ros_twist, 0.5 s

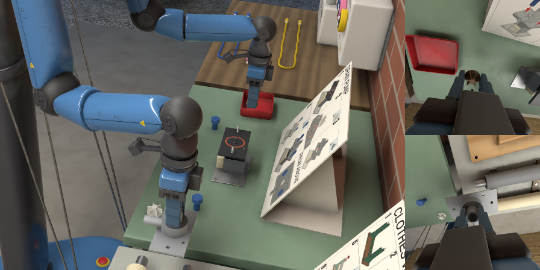R 425 -366 992, 0 0 -100, -1 -100 0, 27. L 516 270 929, 0 0 -100, 0 -100 0, 36. Base. Camera 580 -1199 1717, -12 84 -53, 98 19 8

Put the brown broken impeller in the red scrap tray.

right_twist: {linear: {x: 0.000, y: 0.000, z: 0.000}, angular: {x: 0.00, y: 0.00, z: 0.00}}
right_gripper: {position: 0.000}
left_twist: {linear: {x: 0.016, y: 0.191, z: -0.058}, angular: {x: -0.01, y: 0.00, z: 0.02}}
left_gripper: {position: 0.000}
cmd_vel: {linear: {x: 0.000, y: 0.000}, angular: {z: 0.000}}
